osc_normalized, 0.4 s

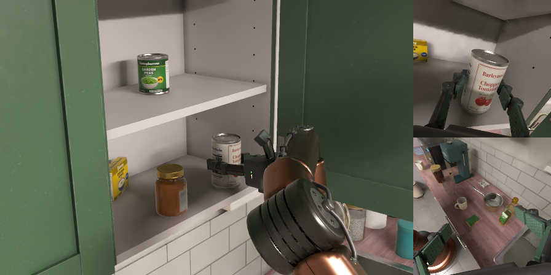R 528 -340 1392, 37 69 -63, 93 -28 24, 138. L 757 53 1597, 99 -3 -15, -3 -100 0, 68. Camera -162 792 2026, 77 -57 -30, -60 -80 -2

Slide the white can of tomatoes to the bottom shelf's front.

[0.000, 0.000, 0.000, 0.000, 0.000, 0.000, -1.00, -0.002, 0.000, -0.003, 0.000, 0.000, 0.000, -0.15]
